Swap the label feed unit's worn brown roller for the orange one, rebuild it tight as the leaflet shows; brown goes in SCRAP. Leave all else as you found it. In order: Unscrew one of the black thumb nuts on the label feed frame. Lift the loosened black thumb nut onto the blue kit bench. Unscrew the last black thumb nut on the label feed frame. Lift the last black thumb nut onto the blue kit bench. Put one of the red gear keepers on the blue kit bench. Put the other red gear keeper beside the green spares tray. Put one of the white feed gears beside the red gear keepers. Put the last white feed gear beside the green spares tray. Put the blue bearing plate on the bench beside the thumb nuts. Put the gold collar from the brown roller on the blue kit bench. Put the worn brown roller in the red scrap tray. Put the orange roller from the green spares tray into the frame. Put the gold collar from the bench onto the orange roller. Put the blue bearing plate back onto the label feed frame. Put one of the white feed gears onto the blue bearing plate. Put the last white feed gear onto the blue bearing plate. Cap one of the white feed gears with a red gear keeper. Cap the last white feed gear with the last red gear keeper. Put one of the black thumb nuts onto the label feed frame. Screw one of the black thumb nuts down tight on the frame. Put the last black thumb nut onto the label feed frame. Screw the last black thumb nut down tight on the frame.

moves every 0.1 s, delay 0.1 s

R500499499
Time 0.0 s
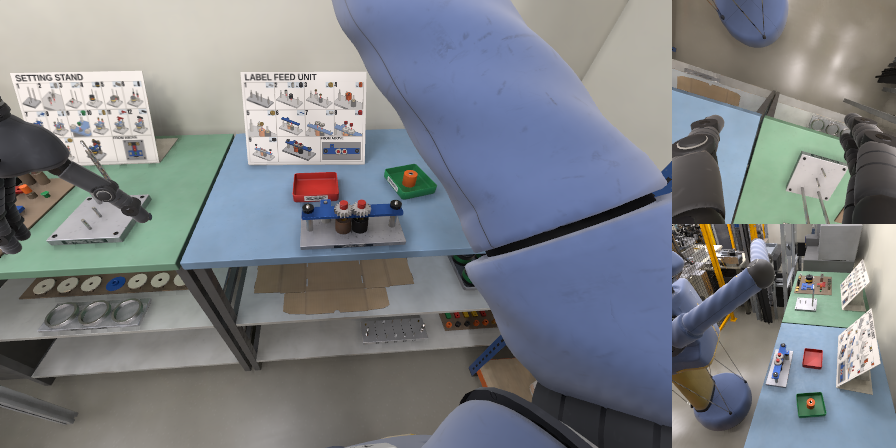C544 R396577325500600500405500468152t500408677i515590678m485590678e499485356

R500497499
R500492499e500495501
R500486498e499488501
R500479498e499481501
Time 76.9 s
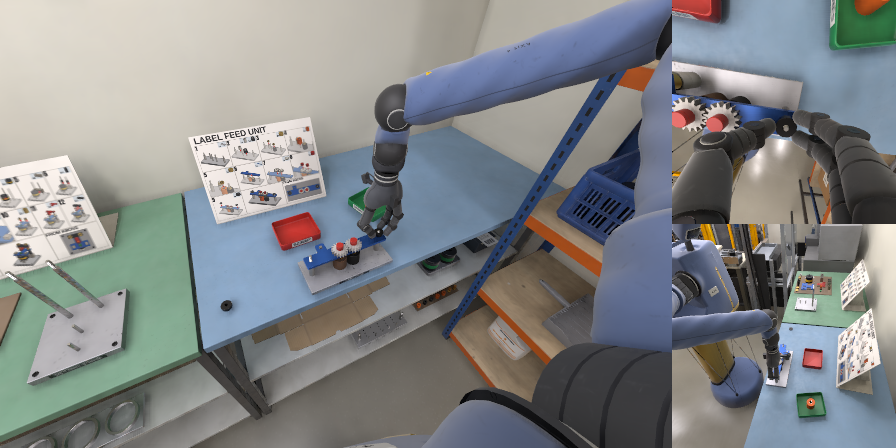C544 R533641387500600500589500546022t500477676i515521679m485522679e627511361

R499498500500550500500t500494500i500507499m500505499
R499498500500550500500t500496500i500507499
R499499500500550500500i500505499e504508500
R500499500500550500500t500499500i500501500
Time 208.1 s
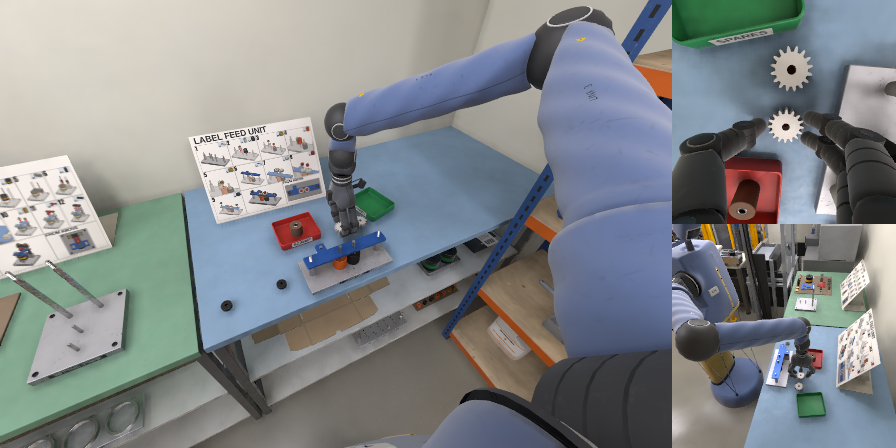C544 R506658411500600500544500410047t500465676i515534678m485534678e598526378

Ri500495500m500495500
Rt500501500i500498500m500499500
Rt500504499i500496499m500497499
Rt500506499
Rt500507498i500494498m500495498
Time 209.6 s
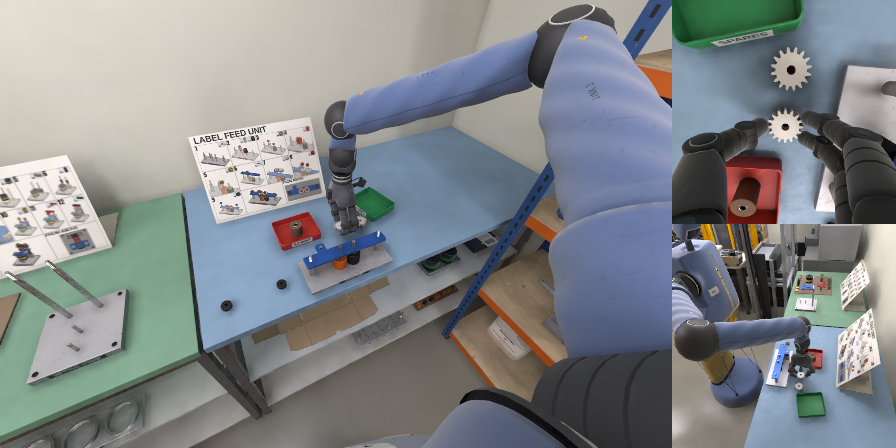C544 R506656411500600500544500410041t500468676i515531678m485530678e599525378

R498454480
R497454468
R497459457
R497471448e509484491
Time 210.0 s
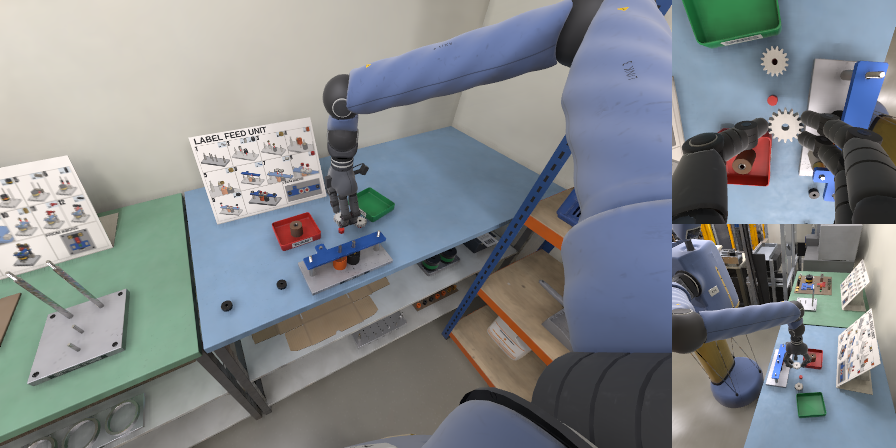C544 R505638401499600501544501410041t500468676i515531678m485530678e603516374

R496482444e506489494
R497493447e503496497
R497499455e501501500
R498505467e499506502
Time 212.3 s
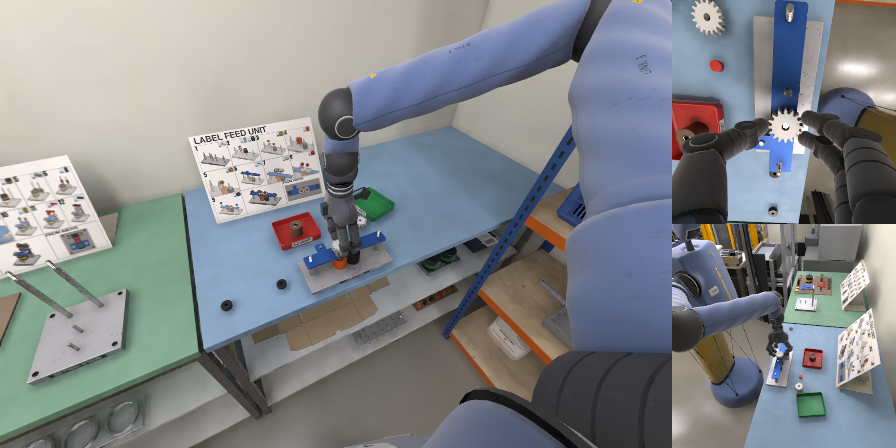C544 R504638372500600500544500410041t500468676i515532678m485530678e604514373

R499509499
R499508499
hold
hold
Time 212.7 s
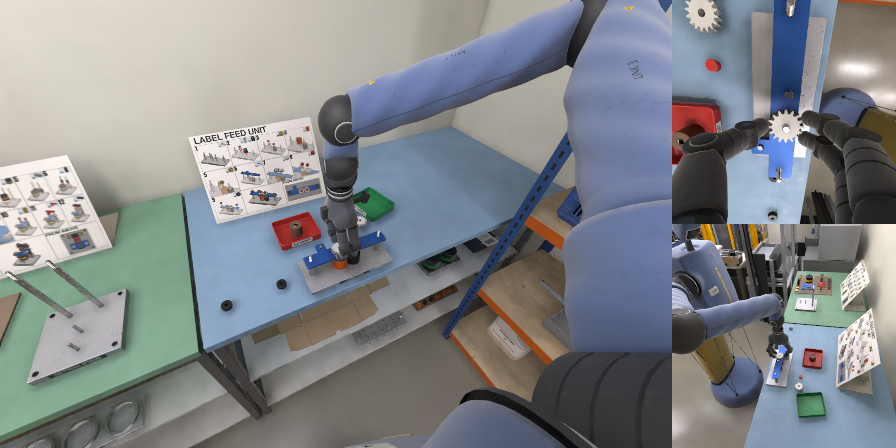C544 R504642372500600500544500410041t500468676i515532678m485530678e604516374

hold
Rt500503500i500497500m500498500
Rt500501500i500500501m500500501
R499498499t500498500i500501500m500502500
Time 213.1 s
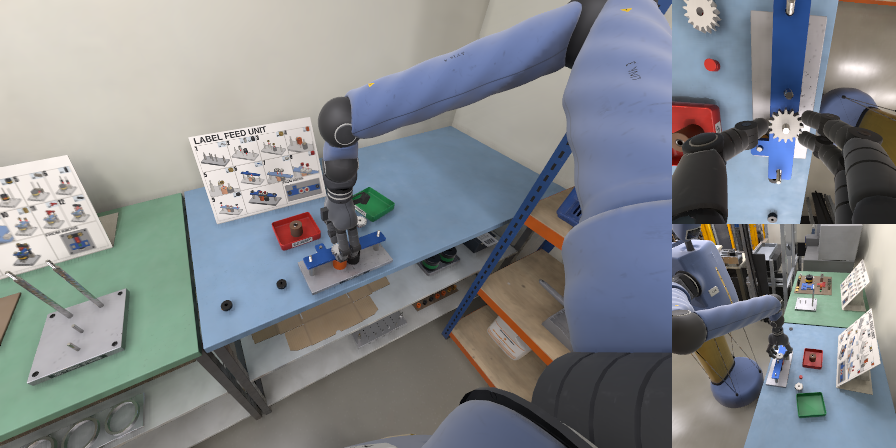C544 R504642372500600500544500410041t500468676i515532679m485531678e604516374

R500495498t500497500i500503500m500503500
R500487498t500496500i500504499m500504499
R500477500t500495500i500505499m500506499e505487494
R502474508t500495500m500505500e508485492
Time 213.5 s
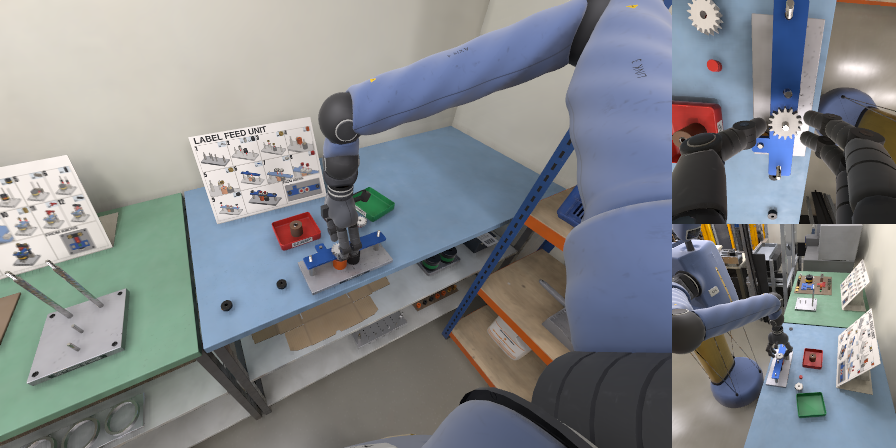C544 R505639372500600500544500410048t500465676i515536678m485534678e604515374

R507477519500499500500
R514487535500498500500
R519495549500497500500
R522501555500497499500e514504496
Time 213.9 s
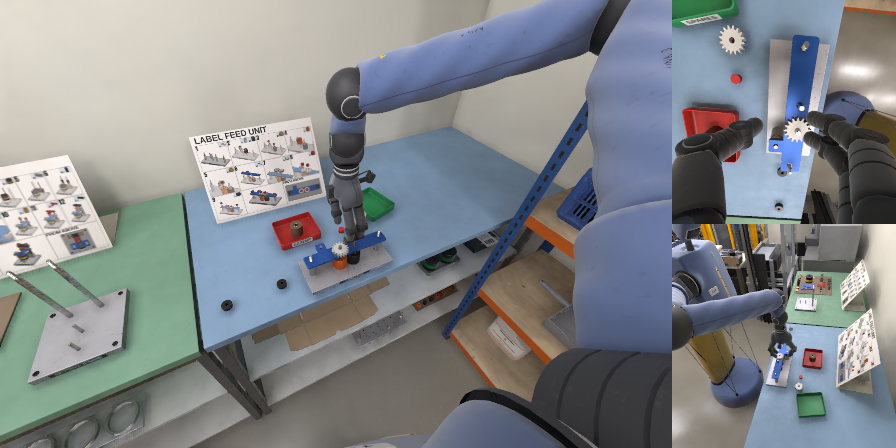C544 R509632384499600500546500411055t500461676i515539678m485538678e609511371

R522505555500497499500e509504498
R520513551501497500500
R519523546501497500500
R516529538
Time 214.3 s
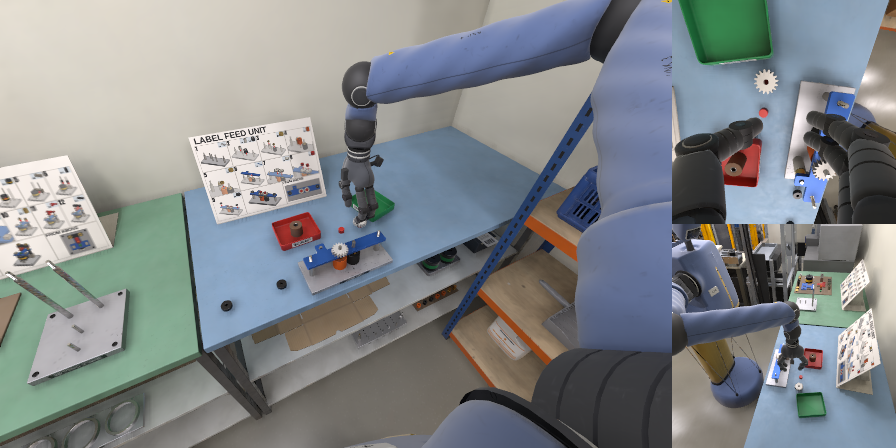C544 R517636406499600499550499414056t500461676i515539678m485538678e613513370

R512529529502498499500
R507524519
R504516510
R501507503
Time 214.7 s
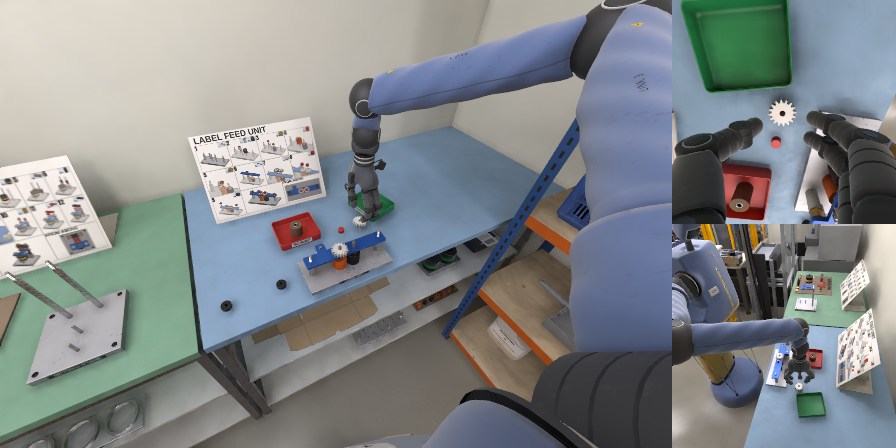C544 R522647417500600499552499415056t500461676i515539678m485538678e611520372

R500501500
R499499499e500499500
hold
hold
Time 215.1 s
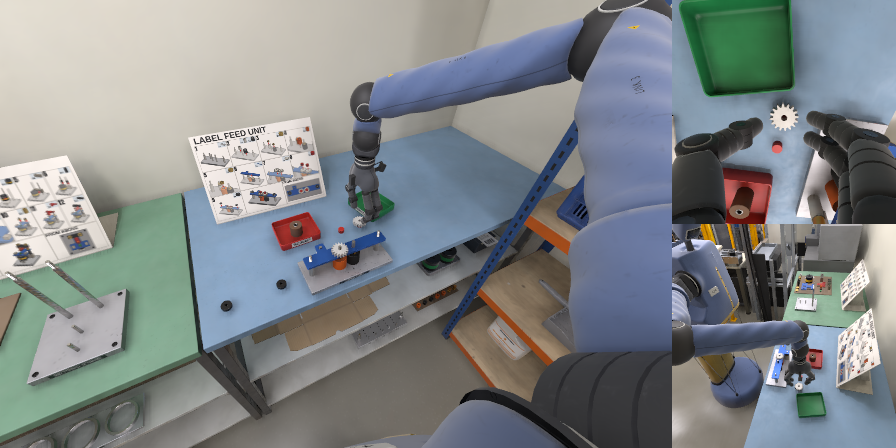C544 R522649418500600500552500415056t500461676i515539678m485538678e611521372

hold
hold
R498509499500499500500
R497519499500498500500
R498522499
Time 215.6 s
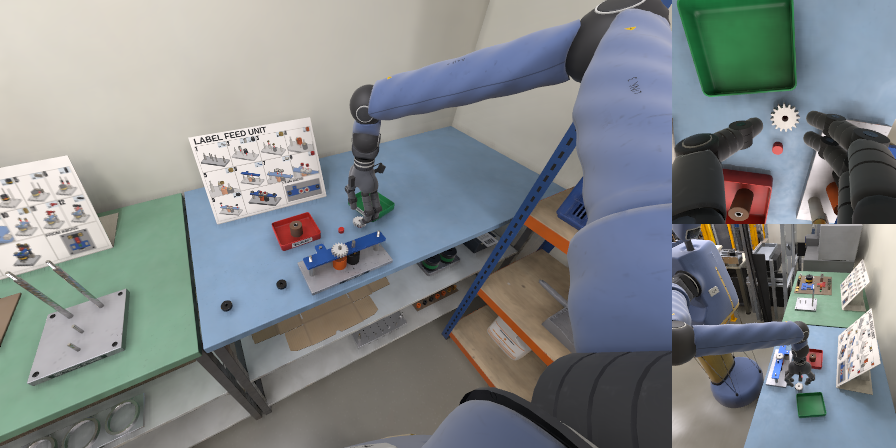C544 R522652419500600500553500415056t500461676i515539678m485538678e611522373

R499518499
R500509498
R500502498
hold
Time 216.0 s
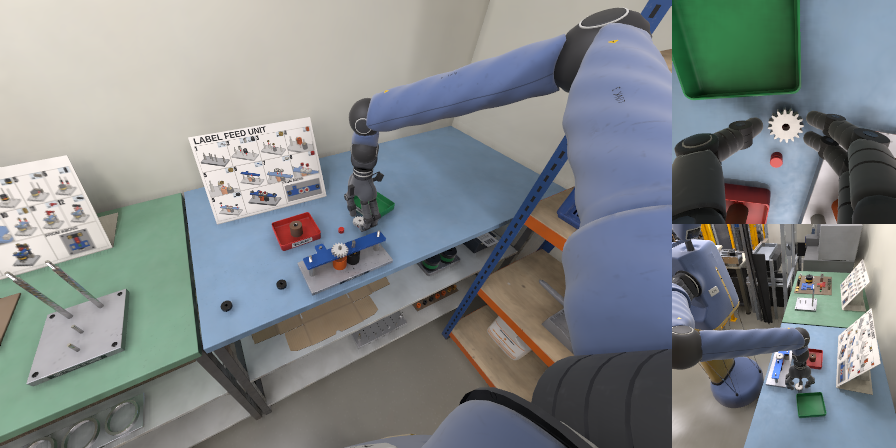C544 R522658418500600500554500416056t500461676i515539678m485538678e609526374

hold
R499499499t500504500i500496500m500495500
Rt500510500i500489500m500489500
Rt500503500i500498500m500497500
Rt500502500i500498500m500497500
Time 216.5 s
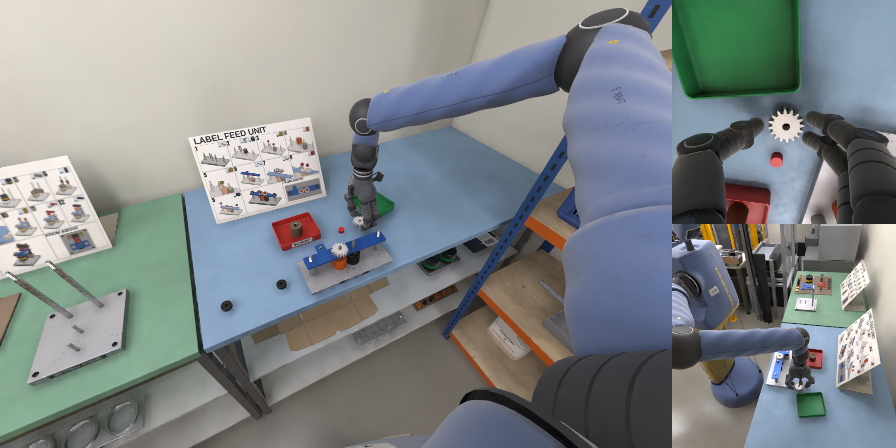C544 R522658418500600500554500416048t500464676i515535678m485534678e609526374

Ri500499500m500499500
Rt500504499i500496499m500496499
Rt500507499i500494499m500494499
Rt500501500i500495500m500496500
Rt500501500i500499500m500498500
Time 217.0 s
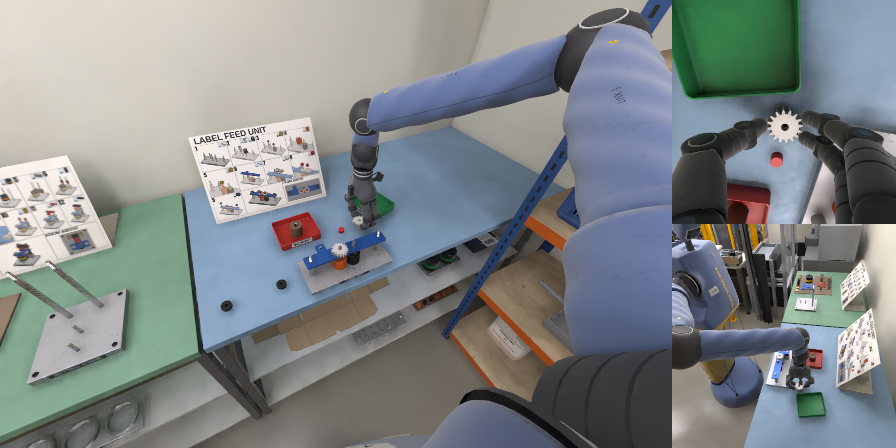C544 R522658418500600500554500416042t500467676i515531678m485531678e609526374

Rt500504499i500497500m500496499
Rt500506498i500498499
R499500499t500507498i500496499m500495498
Rt500506499m500495499
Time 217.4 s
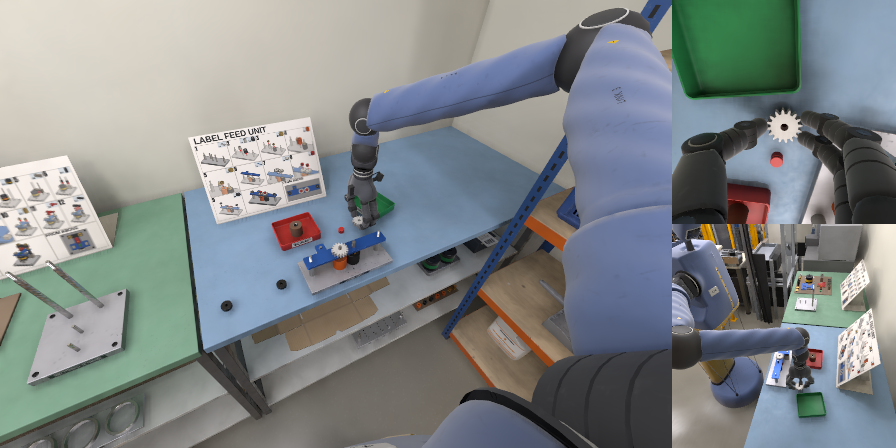C544 R522658418500600500554500416041t500467676i515531678m485530678e609526374

hold
hold
R500500498
hold
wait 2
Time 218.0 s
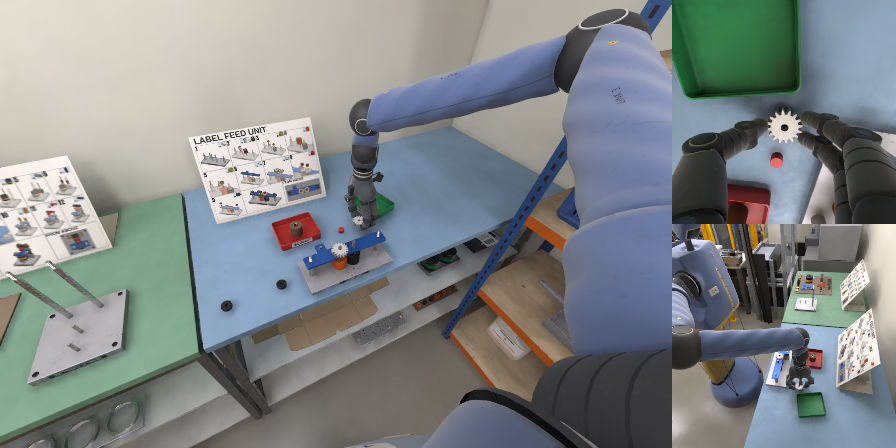C544 R522659418500600500554500416040t500468676i515530678m485530678e609526375

R499487498
R499473496e502487496
R497458488500501500500e507479492
R495452478500502500500e509477490
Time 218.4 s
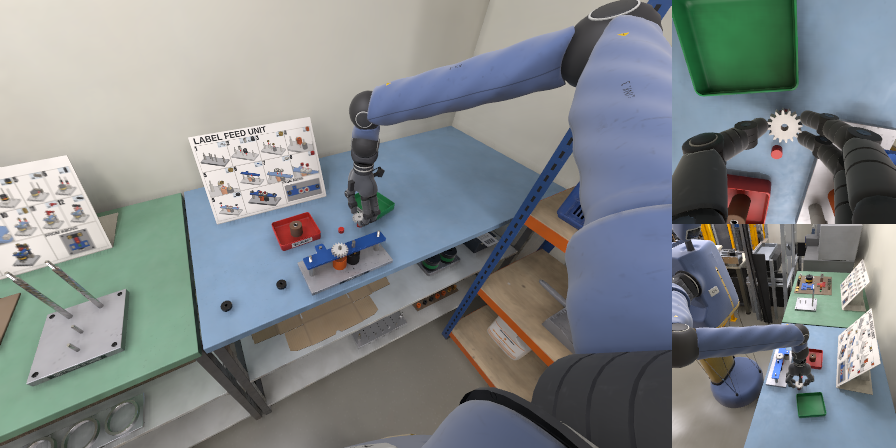C544 R522652417500600500554500416040t500467676i515530678m485530678e610523373

R493453464500502500500e510479489
R490461454499503500500e510483490
R489473445499504499500e507489493
R488484442499504499500e504493496
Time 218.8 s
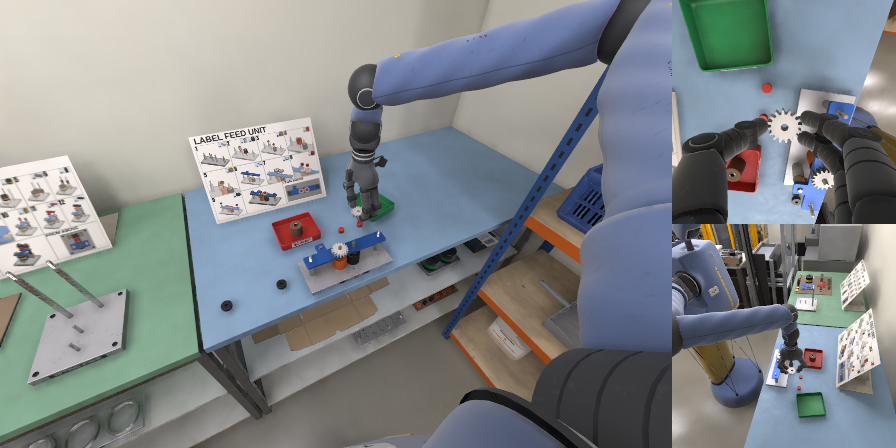C544 R519634402499600501550501413040t500467676i515530678m485530678e615514369

R488494445499504500500e502498498
R490499452499504500500e500501500
R493505465e498504502
R495507477499501500500
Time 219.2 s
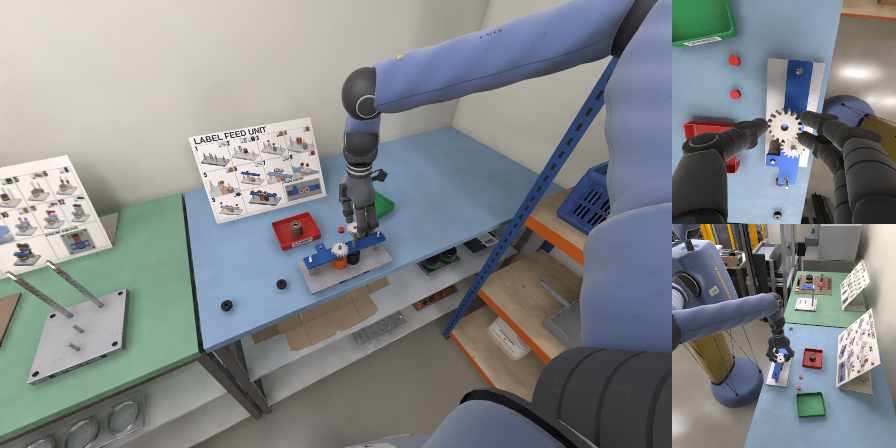C544 R515632381500600501545501411040t500467676i515530678m485530678e616511368

R497505488499501500500
hold
R499499498499500500500
hold
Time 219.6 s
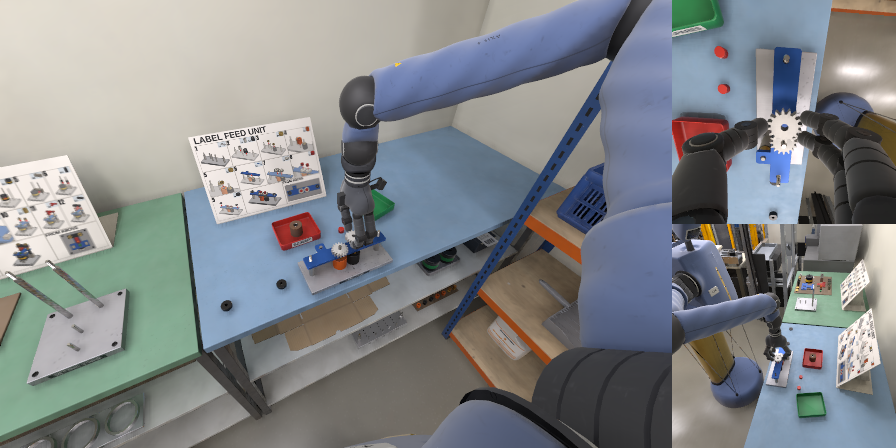C544 R514634377500600501544500410040t500467676i515530678m485530678e615512368

R499499499
hold
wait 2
R500503498500502500500
R500506497500504500500
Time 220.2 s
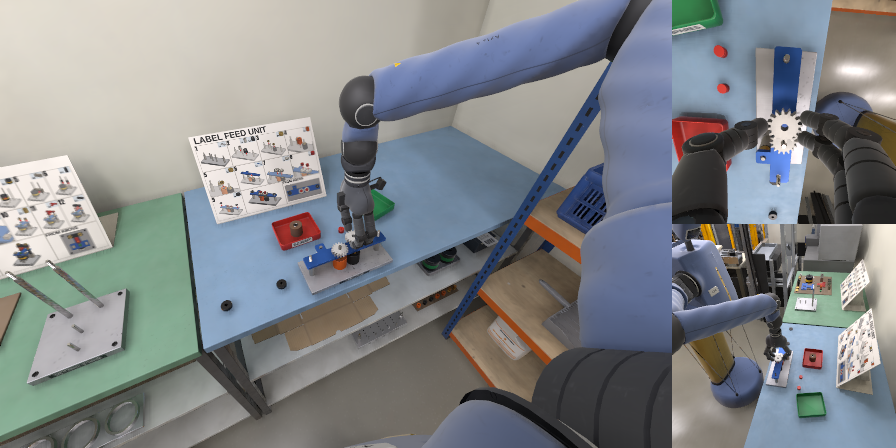C544 R514635377500600500544500410040t500467676i515530678m485530678e615512368

R500508498
R500507498
hold
hold
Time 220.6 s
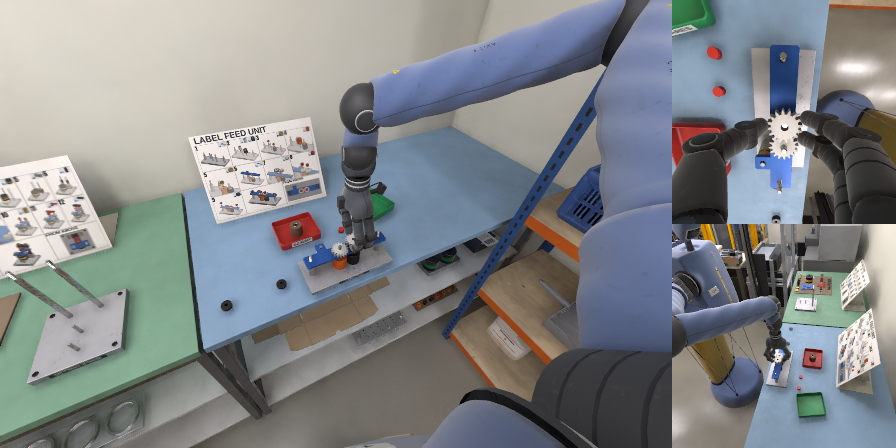C544 R515638377500600500541500409040t500467676i515530678m485530678e615515369

R499498499
hold
R499499499
R499503499
R499506498
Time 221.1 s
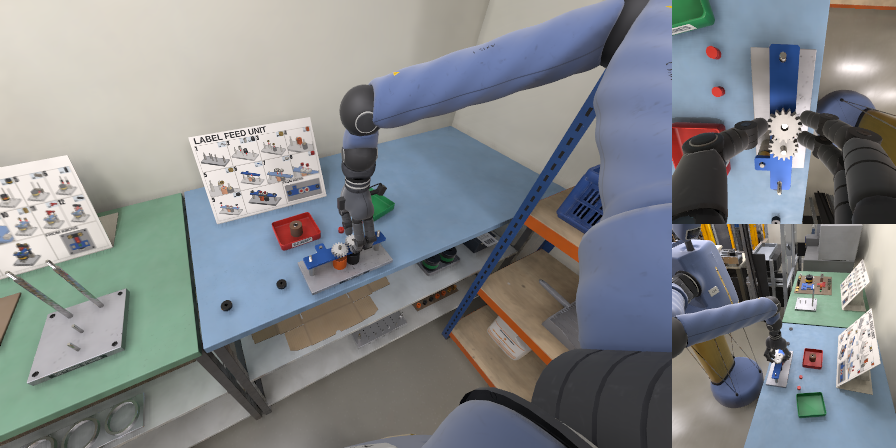C544 R515639377500600500541500409040t500467676i515530678m485530678e615515369

R499505498
hold
hold
hold
R499502499
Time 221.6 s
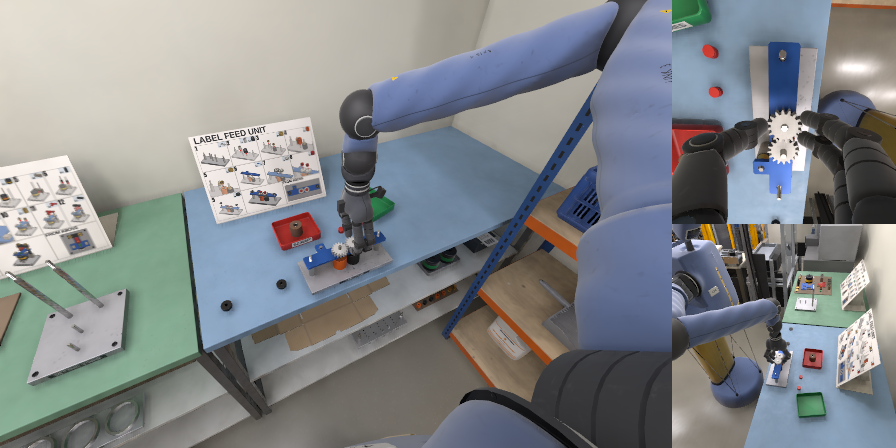C544 R514641377500600500541500409040t500467676i515530678m485530678e614516370

R499505499
R500504499
hold
hold
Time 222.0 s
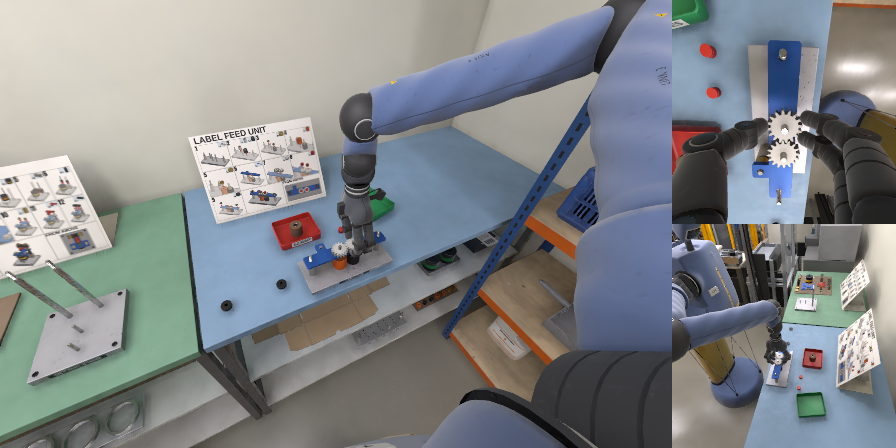C544 R515642377500600500541500409040t500468676i515530678m485530678e614517370

R499499498
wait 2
Rt500503500i500498500m500498500
R499498499t500499500i500499500m500499500
R499497499t500498500i500502500m500502500
R499496499t500497500i500503500m500503500
R499491499t500496500i500504500m500504500
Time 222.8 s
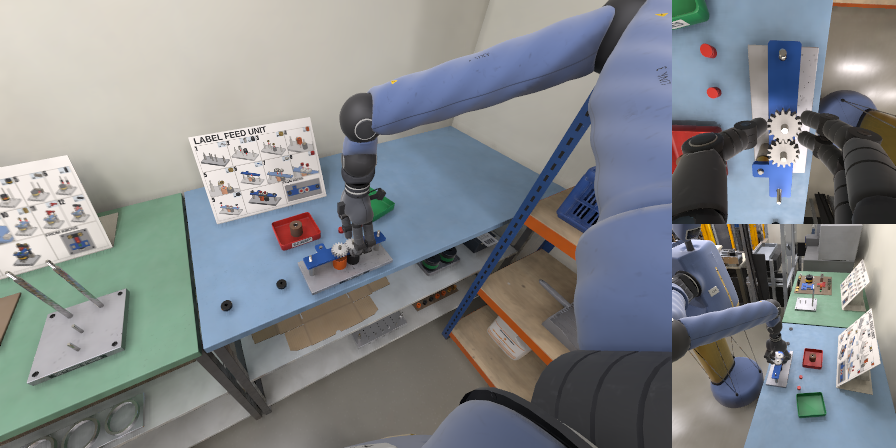C544 R515642377500600500541500409042t500466677i515531678m485531679e614517370

R499486499t500495500i500506500m500507500e504491496
R500481499
R500480498i500504500
R499486498
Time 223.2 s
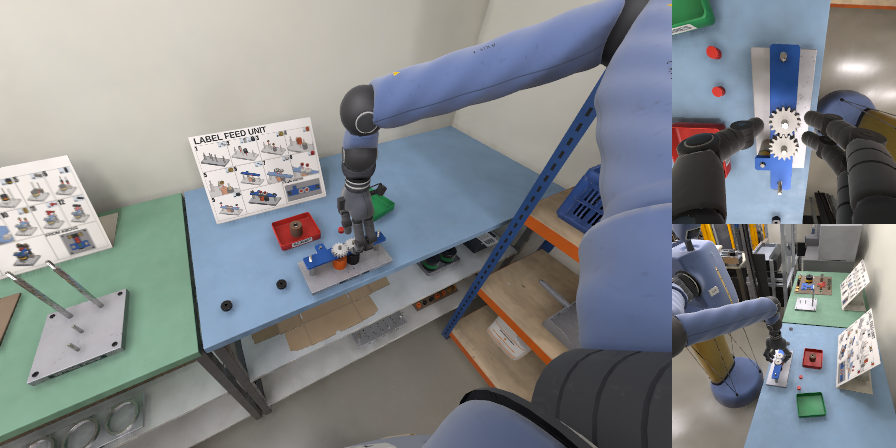C544 R515637377500600500541500409053t500461677i515537678m485537679e615514369

R499494499
hold
hold
R497495510t500504500i500496500m500495500
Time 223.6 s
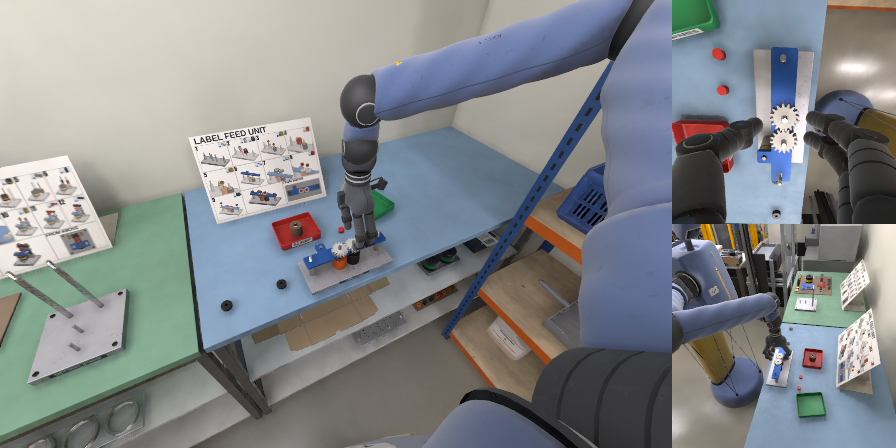C544 R514634377500600500541500409055t500461677i515538678m485538679e615512368

R494491523t500512500i500488500m500487500
R489493538500499500500t500512500
R487501547500498500500t500502499i500498499m500497499e481501509
R486514551t500505498i500496499m500495498e476507513
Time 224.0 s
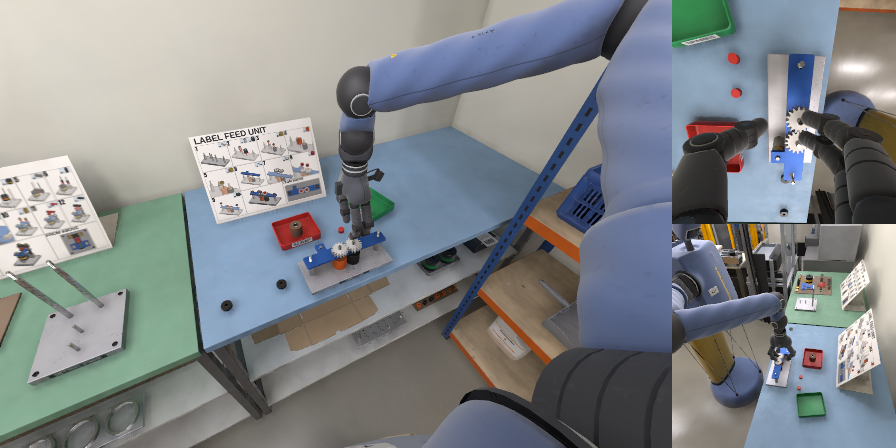C544 R512632386500600500542500409037t500470677i515530678m485529679e613512370

R487526549501499500500t500501500i500499500m500498500e476515515
R490534539502499500500t500505500i500496500m500495500
R493535527502499500500t500505499i500496499m500495499
R496529516t500505499i500496499m500496499
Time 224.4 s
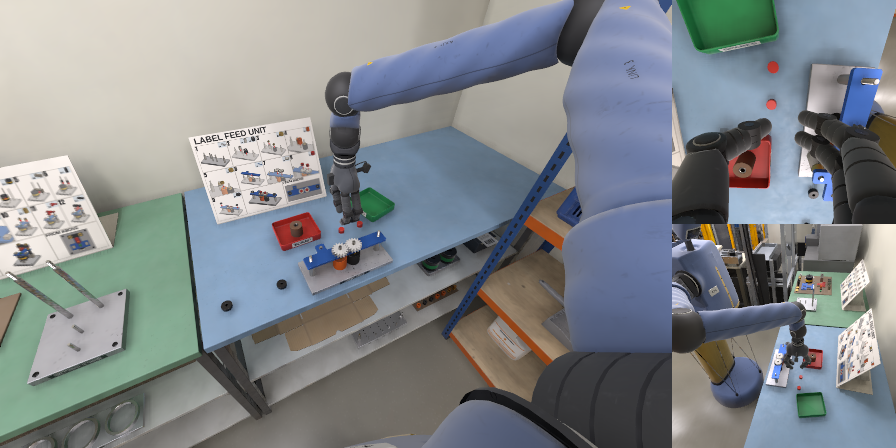C544 R507642406500600499543499410032t500473676i515527678m485525678e602516375

R497520509t500499501i500499501m500502501
R498510503m500503501
Ri500501501
hold
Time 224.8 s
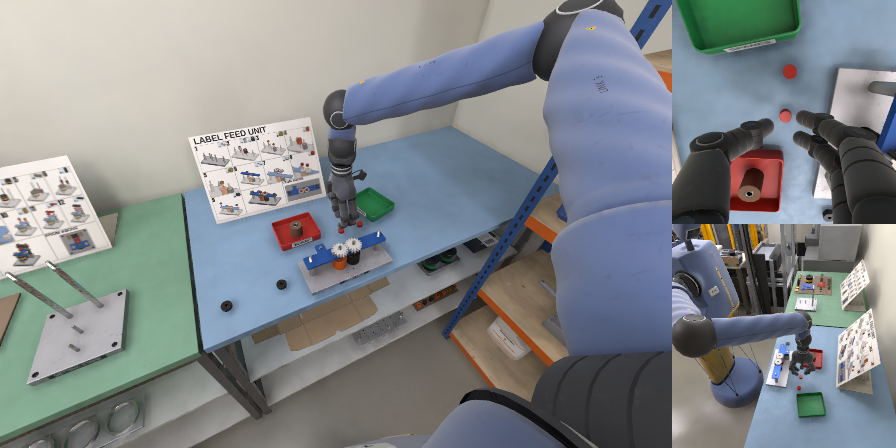C544 R506651411500600499544499410028t500474676i515525678m485524678e599522377

hold
hold
hold
hold
R499508499
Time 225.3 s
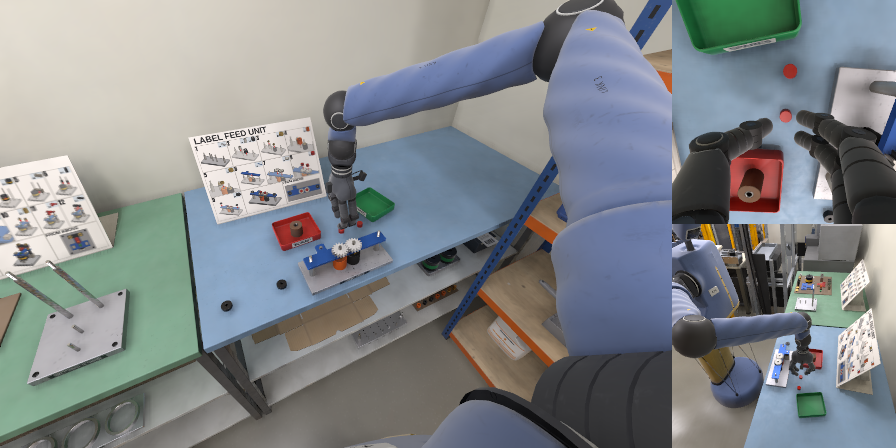C544 R506652411500600500544500410029t500473677i515525678m485525678e599522377

R499517499
R499521499e495512504
R499518500
R500514499
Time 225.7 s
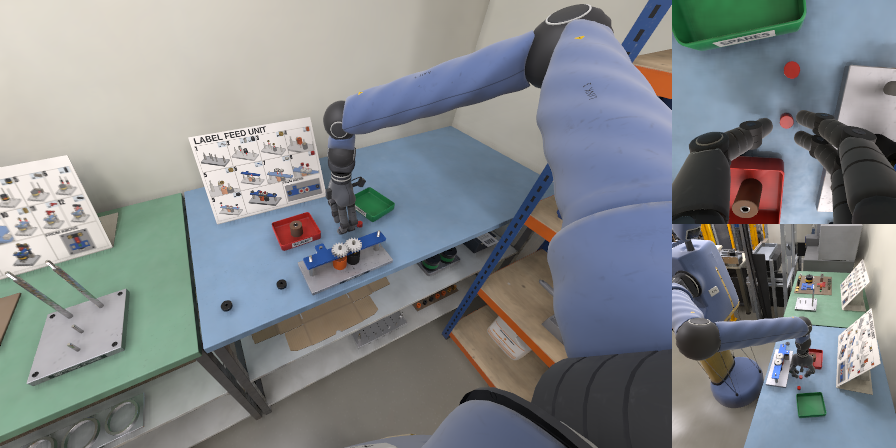C544 R506658411500600500544500410029t500473677i515525678m485525678e598525378

R500510498
hold
hold
hold
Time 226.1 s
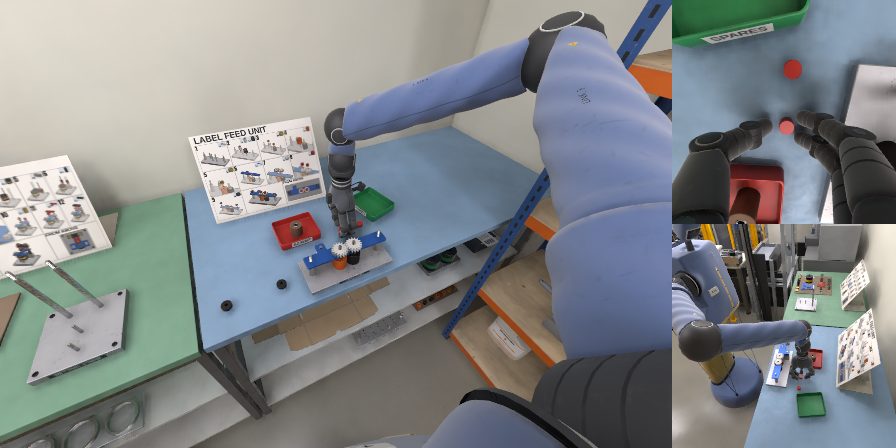C544 R506662412500600500544500410029t500473676i515525678m485525678e597528379

R499499499t500504500i500496500m500496500
R499498499t500505500
R500497499i500495500m500495500
R500497499t500505500i500495500m500495500
Rt500505500i500495500m500495500
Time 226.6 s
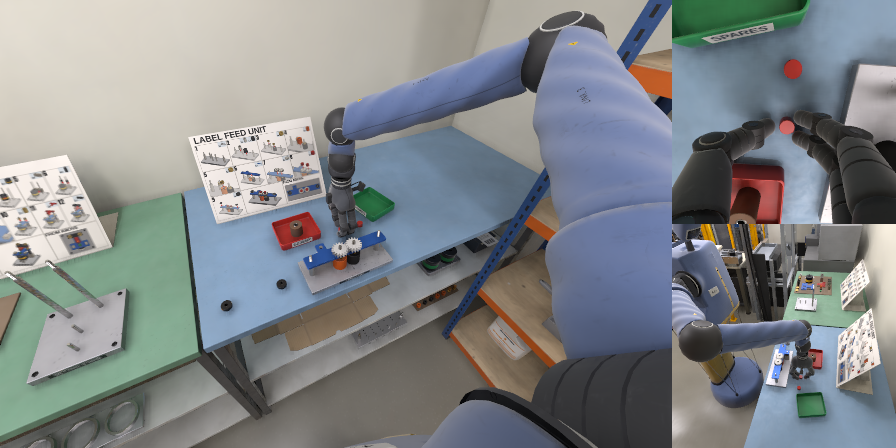C544 R506661411500600500544500410022t500478676i515521678m485522678e597527379

Ri500495500m500495500
Rt500503499i500498499m500498499
Rt500501500i500498500m500498500
Rt500503499
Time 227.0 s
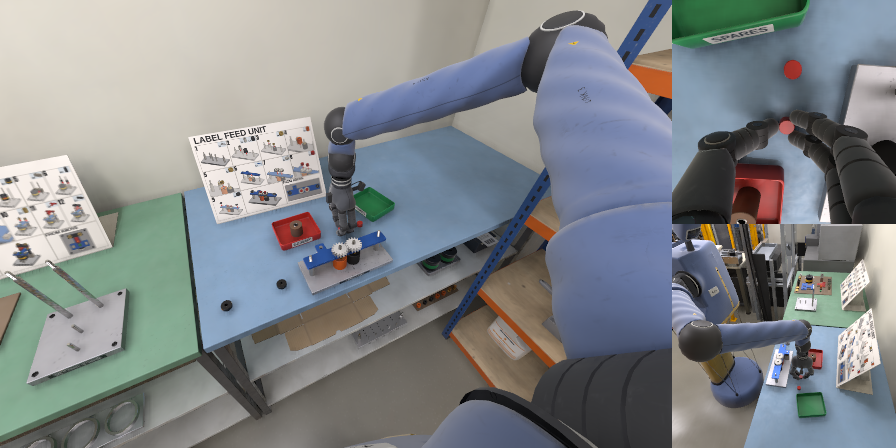C544 R506661412500600500544500410013t500482676i515517678m485517678e597527379

Rt500505498i500496499m500496499
hold
Rt500505498i500495498m500496498
R499496498
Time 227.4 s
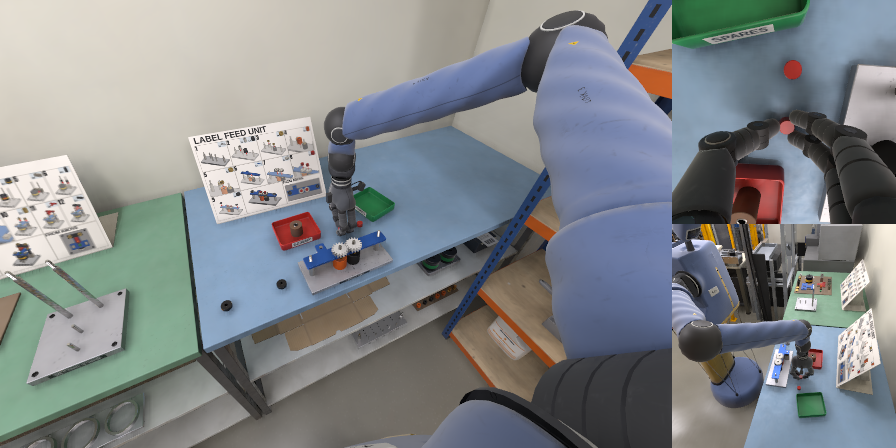C544 R506661412500600500544500410010t500483676i515516678m485516678e597527379

R499486498
R499473497i500496499
R499460491e507479493
R499453481e509475491
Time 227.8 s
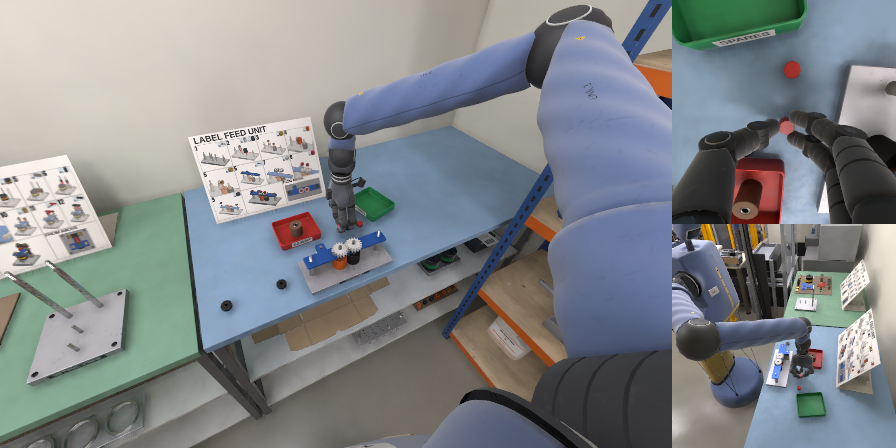C544 R506656411500600500544500410010t500483676i515516678m485515677e599525378

R498453468e511477490
R497460455e512480490
R497468447e511484491
R497475445e510486492
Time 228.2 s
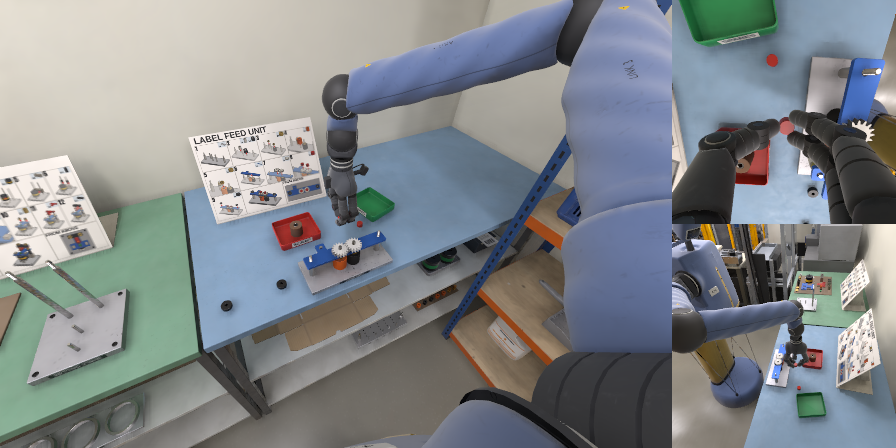C544 R505638399500600501544501410010t500483676i515516678m485515677e603514374

R497486448
R497495454
R498503465
R498506477
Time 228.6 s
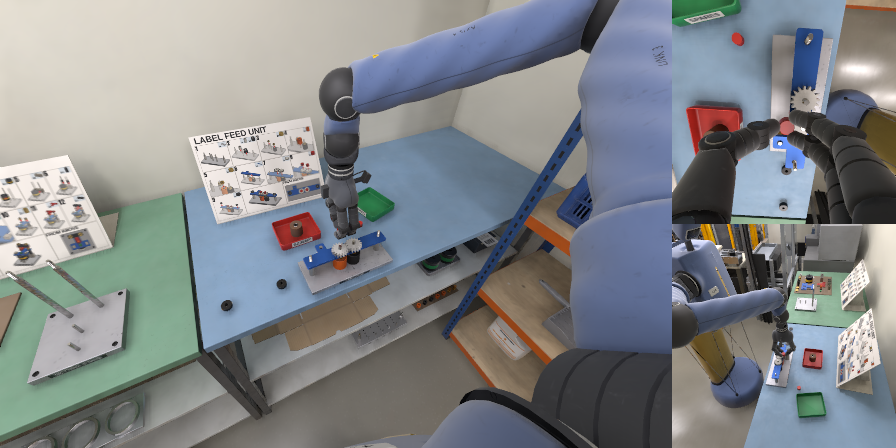C544 R505632379500600501544501410010t500483676i515516678m485515677e606510372

R499505488
hold
hold
hold
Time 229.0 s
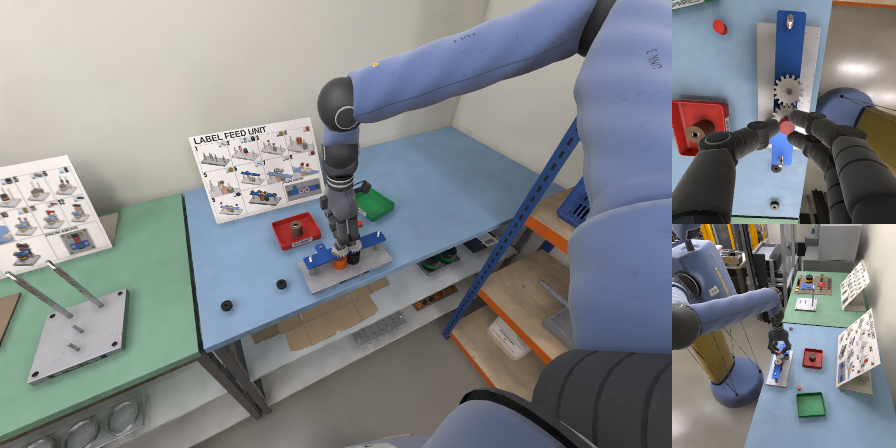C544 R504634373500600500544500410010t500483676i515516678m485515677e605511372

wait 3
R500503498500499500500
R500507498
R500509498
R499507499e500503501
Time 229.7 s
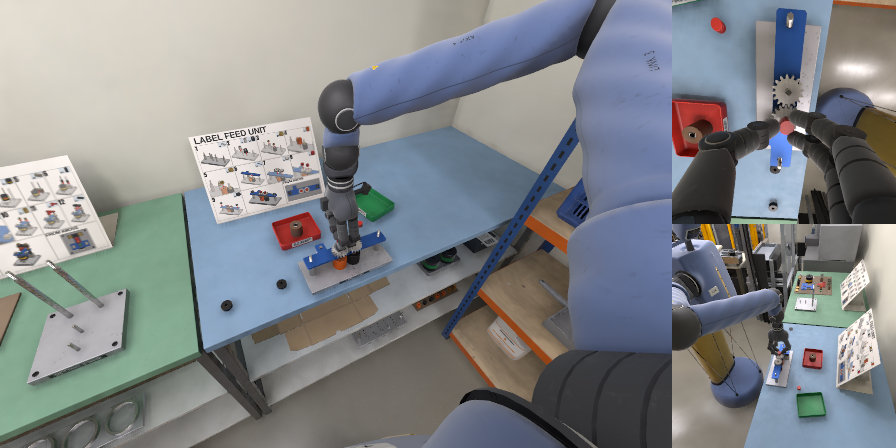C544 R505635373500600500545500410010t500483676i515516678m485515677e605512373

Re501501500
hold
hold
hold
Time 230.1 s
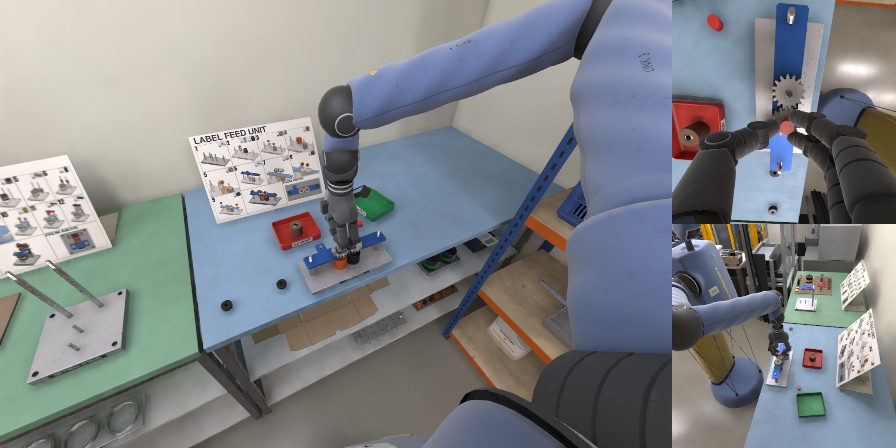C544 R505637373500600500545500410010t500483676i515516678m485515677e605513373

Rt500510497i500491497m500492498
Rt500517493i500485494m500486495
R499499498t500521490i500482492m500483493
hold
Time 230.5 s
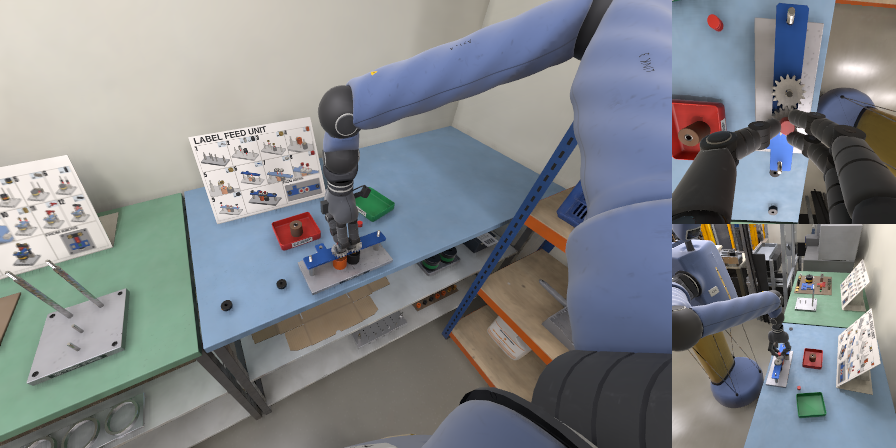C544 R505637373500600500545500410007t500485676i515515678m485514677e605513373

R499500499t500521490i500482492m500483493
hold
R500501499
R500502498
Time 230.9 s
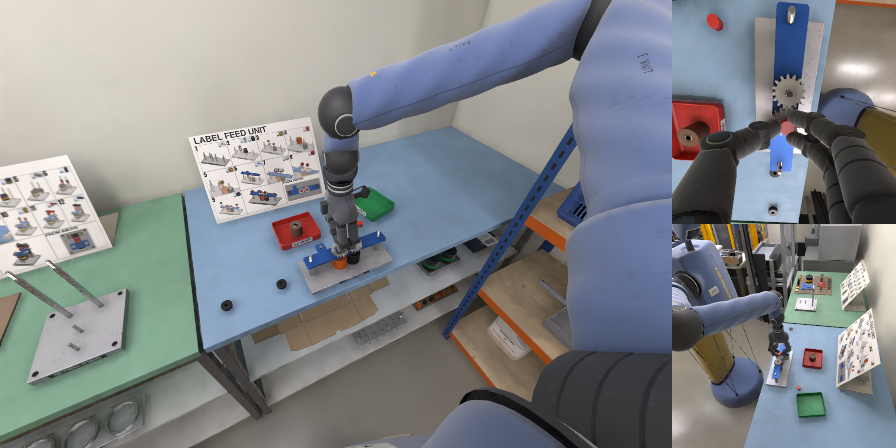C544 R504638373500600500545500410007t500485675i515514677m485514677e604513373

R499504498
R499504498
R500504499
R500504499
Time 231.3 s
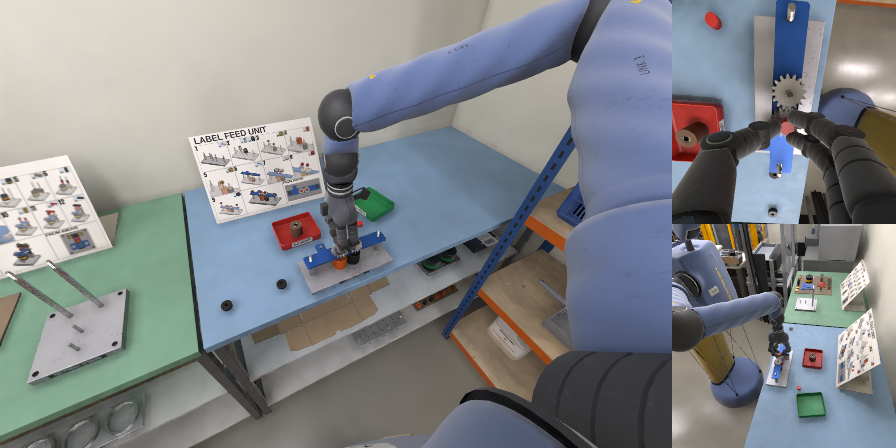C544 R504639373500600500545500411006t500485675i515514677m485514677e604514374

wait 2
R500501498
R500499498
R500498498
R500497498
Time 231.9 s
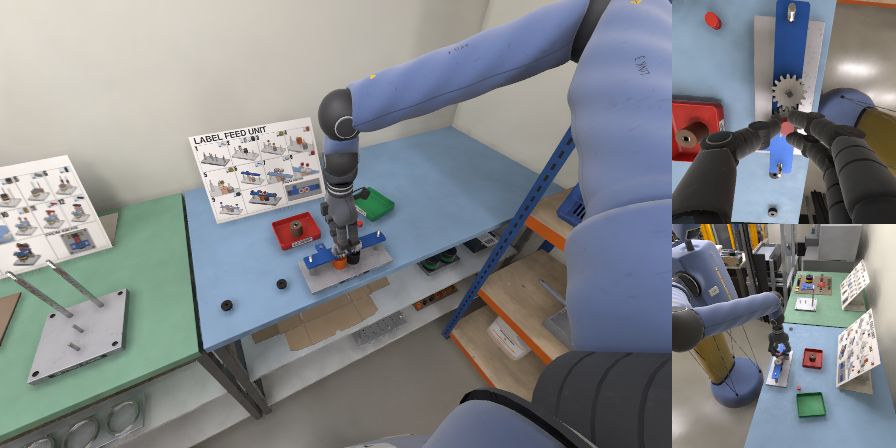C544 R504639373500600500545500411006t500485675i515514677m485514677e604514374

hold
hold
Rt500511496i500492497m500492497
R499499499t500501500i500500501m500499500
Rt500499500i500501500m500501500
